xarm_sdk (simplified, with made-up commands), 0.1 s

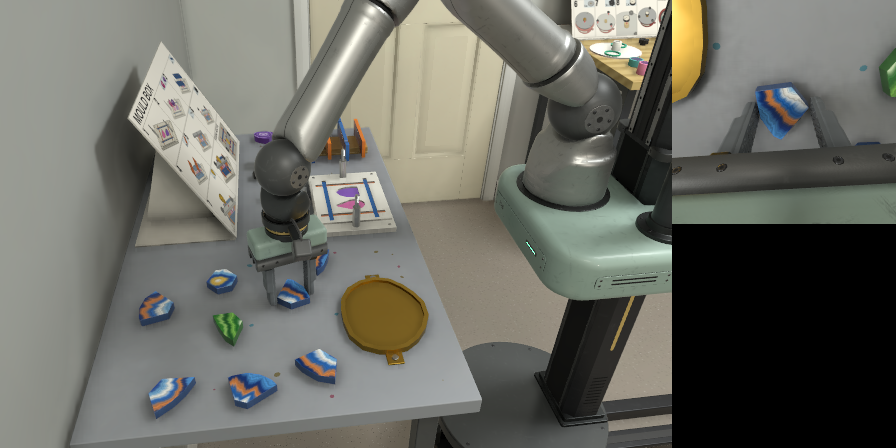R 559 161 17, 0 0 -100, 96 28 0, 52. Camera 572 840 612, -10 -82 -57, -99 13 0
arm.set_servo_cartesian([559.0, 161.4, 16.5, -179.9, 0.0, 106.4])
arm.set_gripper_position(399)

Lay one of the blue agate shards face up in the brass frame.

arm.set_servo_cartesian([559.0, 161.4, 20.7, -180.0, 0.0, 106.4])
arm.set_gripper_position(452)
